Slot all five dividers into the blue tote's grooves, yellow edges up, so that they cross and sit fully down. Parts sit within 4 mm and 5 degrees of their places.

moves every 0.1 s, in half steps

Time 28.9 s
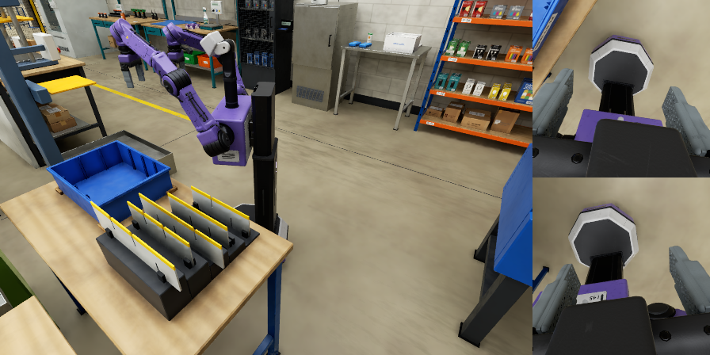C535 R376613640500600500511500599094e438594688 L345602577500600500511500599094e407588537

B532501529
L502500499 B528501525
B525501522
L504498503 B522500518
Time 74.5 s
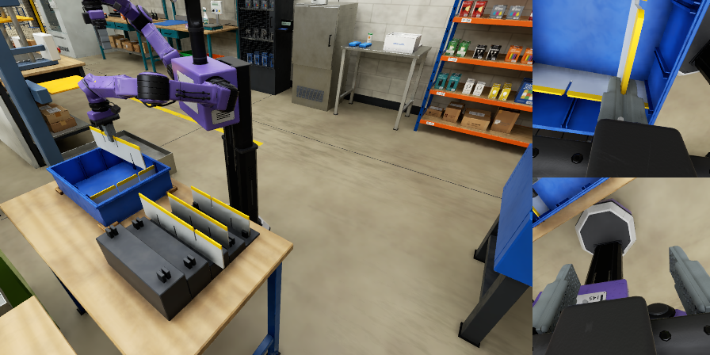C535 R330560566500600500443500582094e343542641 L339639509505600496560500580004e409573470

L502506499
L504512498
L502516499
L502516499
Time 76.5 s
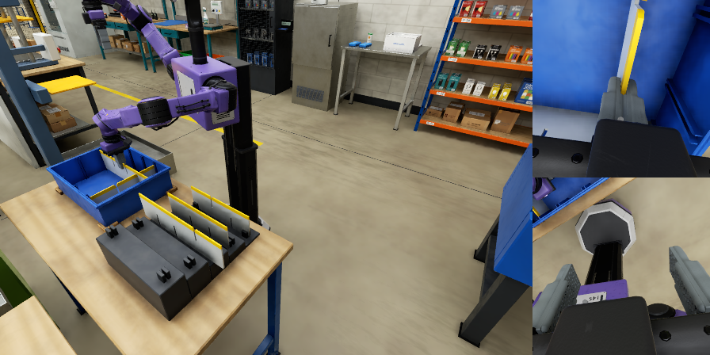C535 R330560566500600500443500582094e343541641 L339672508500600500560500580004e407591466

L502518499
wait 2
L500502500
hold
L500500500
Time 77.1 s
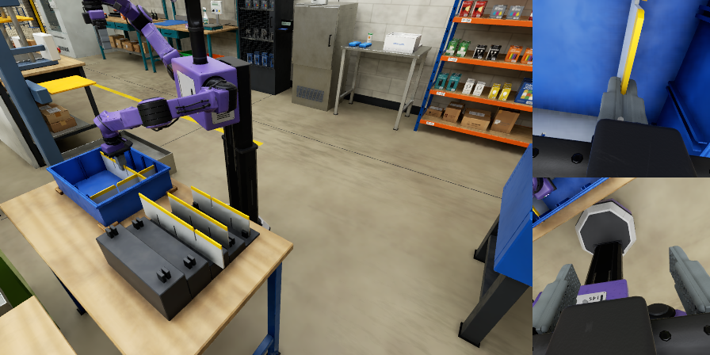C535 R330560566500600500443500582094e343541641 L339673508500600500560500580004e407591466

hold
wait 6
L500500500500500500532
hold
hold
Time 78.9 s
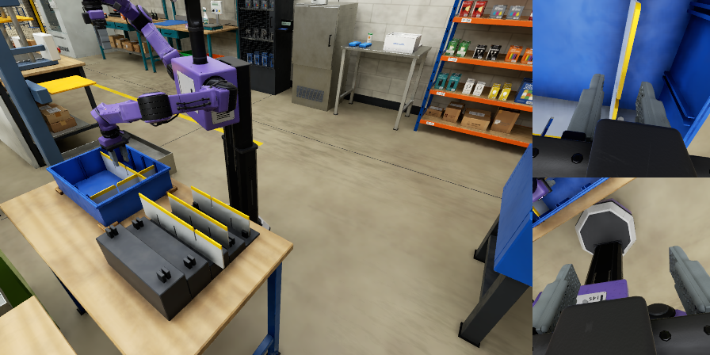C535 R330560566500600500443500582094e343541641 L340663508500600500560500580036e408587466

L529428465e543462474
L550448443e564476458
L566468428
L581486416
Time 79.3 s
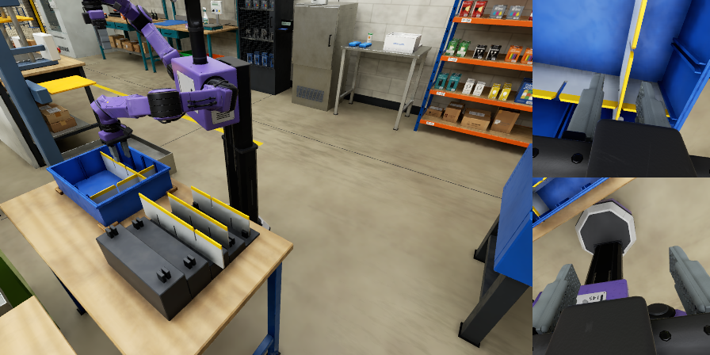C535 R330560566500600500443500582094e343542641 L350654497500600500560500580036e420581459

L589494411e607500450
L595498413e618508453
L598498416e618518462
L600498419
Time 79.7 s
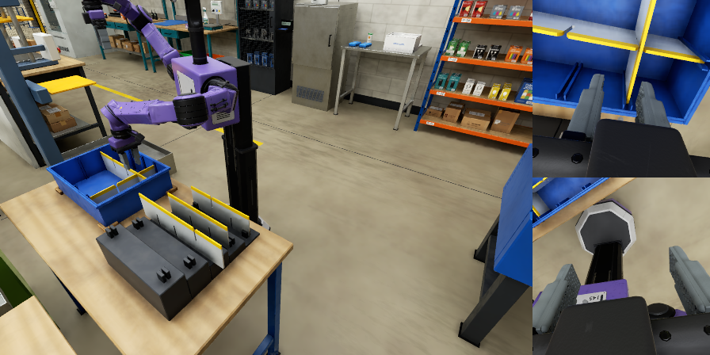C535 R330560566500600500443500582094e343542641 L365653483499600500560500580036e441582450

L604500422
L606500426
L609498428
L612498434
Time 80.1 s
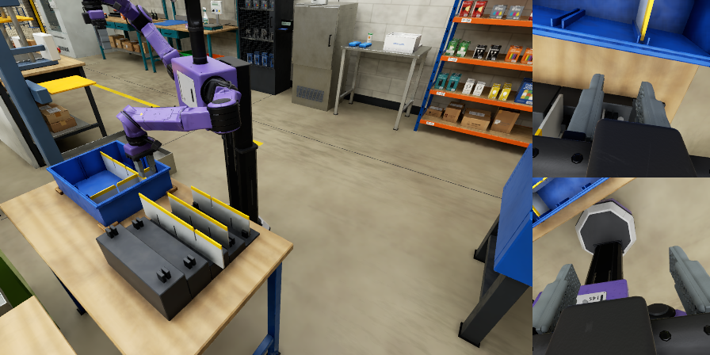C535 R330560566500600500443500582094e343541641 L387653468499600500560500580036e466587449

L614500437
L617500443
L618502446
L618502451
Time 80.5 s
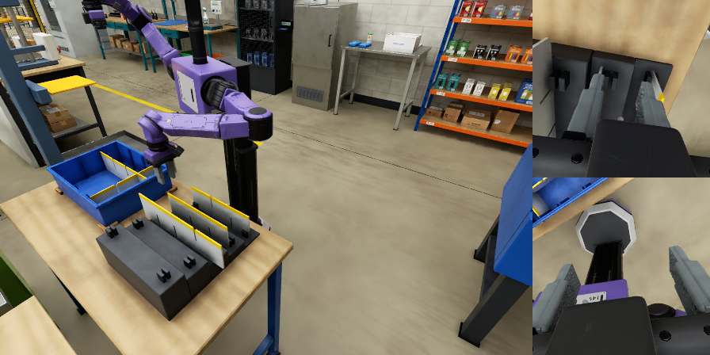C535 R330560566500600500443500582094e343541641 L406652458499600500560500580036e491597456

L620504454e609558577
L622506458e598554587
L624512461e589552596
L622520467
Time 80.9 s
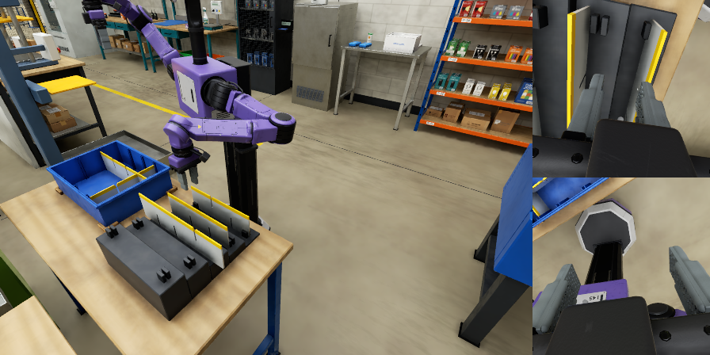C535 R330560566500600500443500582094e343542640 L432654450499600500560500580036e510608472

L618530471
L604534476
L587534482
L559530488
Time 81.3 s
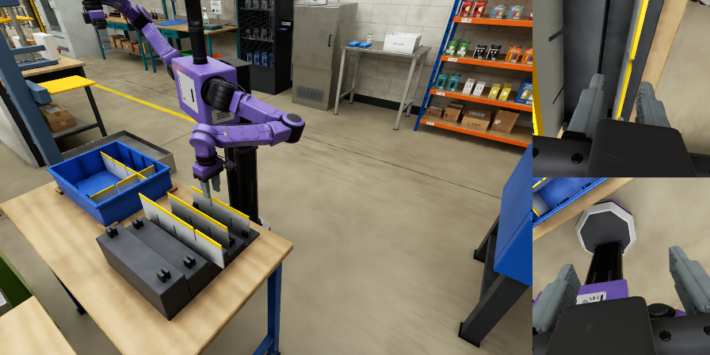C535 R330560566500600500443500582094e343541641 L450660446499600500560500580036e519616490

L537524492
L516514496
hold
hold
hold
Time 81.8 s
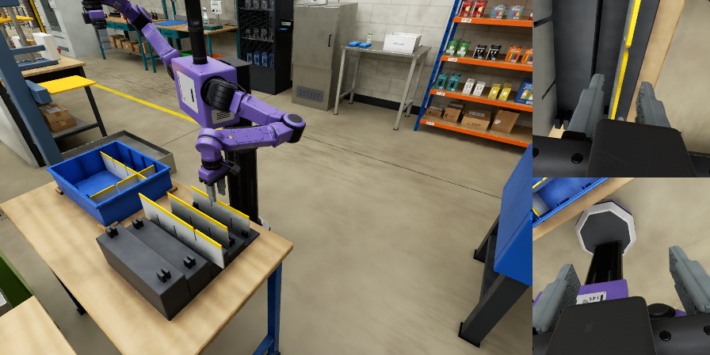C535 R330560566500600500443500582094e343541641 L453662445500600500560500580036e521618494

L500514500
L500528500e497518508
L500540500
L500542500
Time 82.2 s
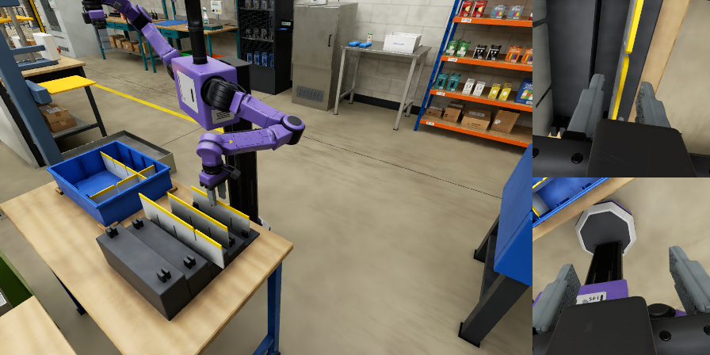C535 R330560566500600500443500582094e343541641 L453667445500600500560500580036e520621495

L501534502
L501522502
L500510500
hold
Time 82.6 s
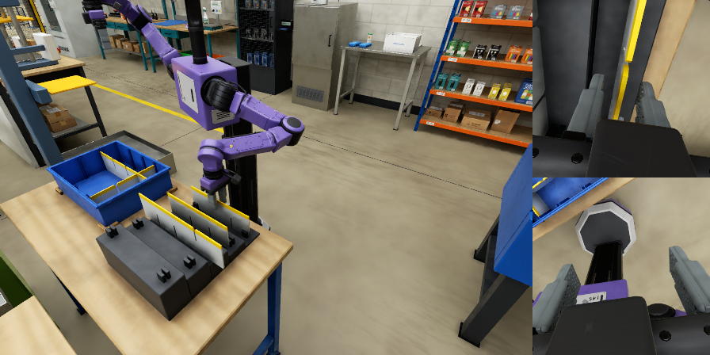C535 R330560566500600500443500582094e343541641 L453671446500600500560500580036e520622496

hold
hold
L500500500498500501464
hold
L500500500500500500500
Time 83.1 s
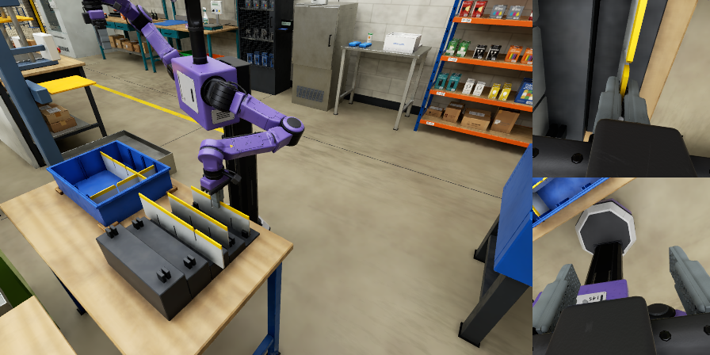C535 R330560566500600500443500582094e343541641 L453672445500600500560501580003e520623497

hold
hold
hold
L501486502
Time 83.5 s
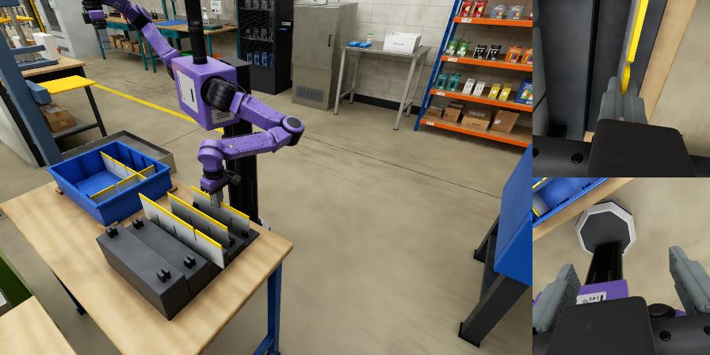C535 R330560566500600500443500582094e343541641 L453672445500600500560500580003e520623496

L501470502
L496444502e503480487
L492422502500498500500e502468477
L478404505500492500500e498454461
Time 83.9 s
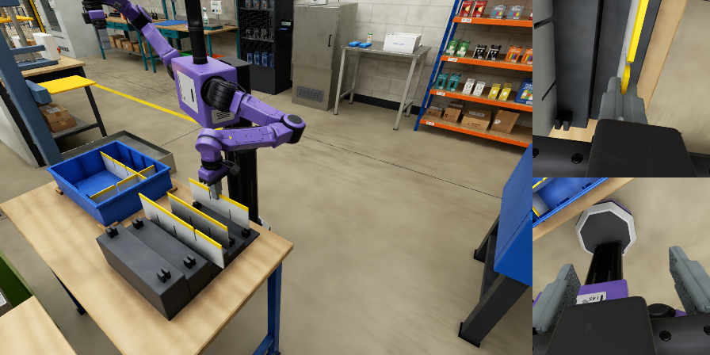C535 R330560566500600500443500582094e343541641 L453663446500600500559500581003e520619495

L462396506500486500500e489442443
L438398511501478497500
L420406514502472499500
L406414519502468499500
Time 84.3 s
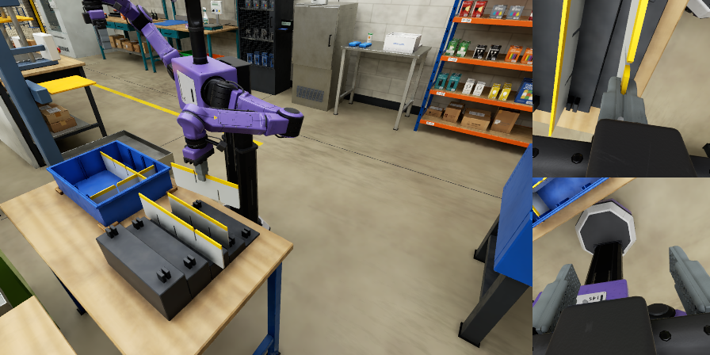C535 R330560566500600500443500582094e343541641 L443644447501600500548500587003e517607482

L401424522502466499500
L396438526502464499500
L391456529502460499500
L385474534502458499500
